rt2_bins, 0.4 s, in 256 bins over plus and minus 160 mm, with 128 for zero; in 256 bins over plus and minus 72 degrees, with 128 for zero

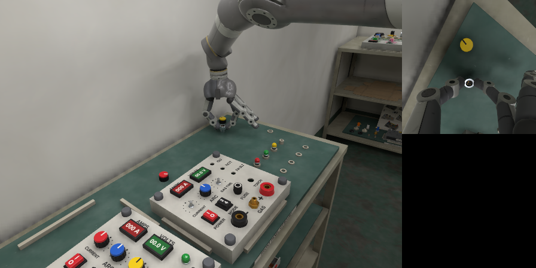R 732 -210 49, -5 -3 -100, -86 -51 6, 18, tips 0 -21 176, 30 119 162, 0 20 178, -30 120 161. Base. Camera 179 510 501, 60 -65 -48, -75 -66 -5

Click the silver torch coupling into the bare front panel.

0 117 137 158 128 128 131 251 128 129 128 128 123 132 128 128 128 128 119 134 128 128 128
